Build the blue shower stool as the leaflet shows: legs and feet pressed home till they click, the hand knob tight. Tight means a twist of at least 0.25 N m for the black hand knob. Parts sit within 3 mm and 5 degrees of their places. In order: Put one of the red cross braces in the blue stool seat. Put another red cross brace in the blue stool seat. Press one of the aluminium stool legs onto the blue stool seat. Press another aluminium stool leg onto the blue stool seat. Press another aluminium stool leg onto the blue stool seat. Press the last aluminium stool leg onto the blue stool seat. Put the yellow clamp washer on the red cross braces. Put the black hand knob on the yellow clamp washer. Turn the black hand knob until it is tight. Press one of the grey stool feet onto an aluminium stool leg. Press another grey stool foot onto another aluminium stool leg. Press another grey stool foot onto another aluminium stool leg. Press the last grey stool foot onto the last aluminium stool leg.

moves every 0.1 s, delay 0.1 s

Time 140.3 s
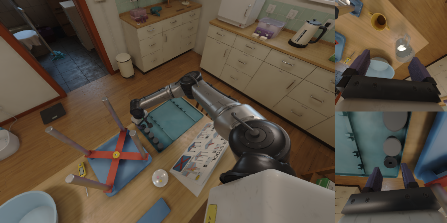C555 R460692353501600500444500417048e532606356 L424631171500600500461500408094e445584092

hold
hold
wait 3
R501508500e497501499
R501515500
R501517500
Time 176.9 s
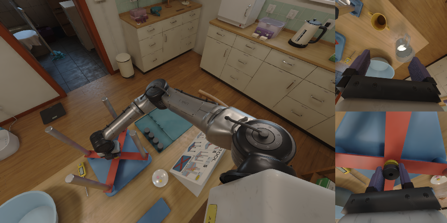C555 R430681300500600500599500515036e495603339 L424630171500600500461500408094e445584092

R500500501500555500500
R500500500500555500500e503507499
R500500500500556500500
R500500500500556500500
R501500500500556500500e504507500
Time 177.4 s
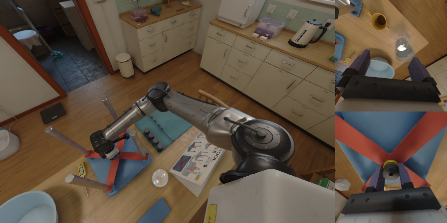C555 R430681300500600500565500424036e497607338 L424630171500600500461500408094e445584092

R501500500500555500500
R501500500500555500500
R501500500500556500500
R501500500500556500500e504508498
R500500500500556500500
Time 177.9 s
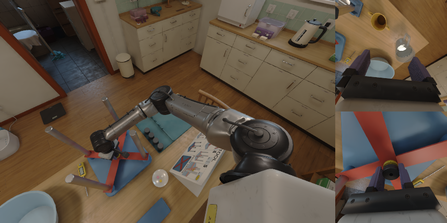C555 R430681300500600500471500404036e499612338 L424630171500600500461500408094e445584092

R500500500500555500500
R500500500500555500500e504509498
R500500500500555500500
R500500500500556500500
R500500500500556500500e504510497
